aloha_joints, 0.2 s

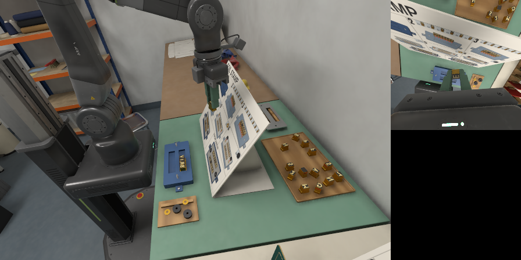R joints 3 15 98 0 68 -22, 430 -83 247, 0 0 -100, 33 -94 0, 17. Torso joints 444. Base. Camera 370 -568 541, -1 78 -62, 98 -10 -14
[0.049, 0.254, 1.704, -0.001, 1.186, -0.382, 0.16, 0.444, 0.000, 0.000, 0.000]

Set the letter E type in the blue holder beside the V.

[0.031, 0.254, 1.891, -0.002, 0.999, -0.739, 0.00, 0.444, 0.000, 0.000, 0.000]
